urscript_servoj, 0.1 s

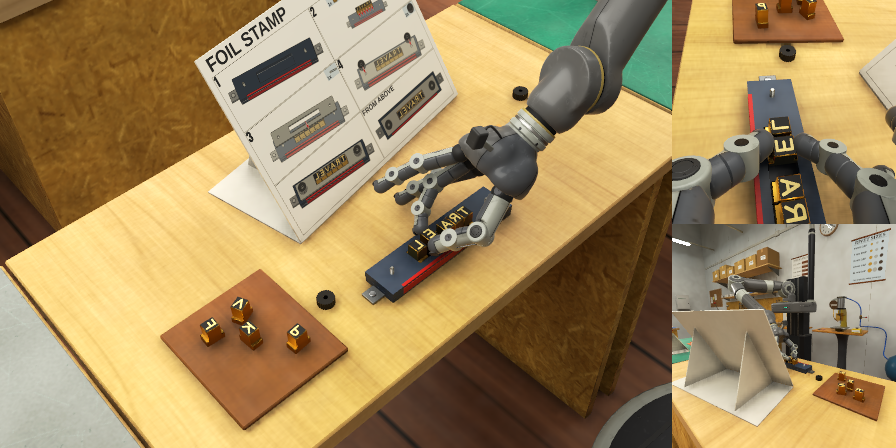R joints 27 83 53 122 5 -17 -6, 458 388 48, 15 78 -61, 99 -13 7, 15, tips 0 -21 176, 30 95 176, 0 18 177, -30 95 176. Torso joints 913. Camera -109 920 882, 58 -38 -72, -61 -79 -7
servoj([0.4685, 1.4543, 0.9232, 2.1214, 0.0895, -0.2972, -0.1030])
rq_move(230)
set_thumb([0.000, -0.021, 0.176])
set_index([0.030, 0.095, 0.176])
set_middle([0.000, 0.018, 0.177])
set_ring([-0.030, 0.095, 0.176])
set_torso([0.913])

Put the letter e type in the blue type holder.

servoj([0.4573, 1.4635, 0.9220, 2.1117, 0.0906, -0.3039, -0.1013])
rq_move(255)
set_thumb([0.000, -0.009, 0.171])
set_index([0.030, 0.095, 0.177])
set_middle([0.000, 0.002, 0.171])
set_ring([-0.030, 0.095, 0.177])
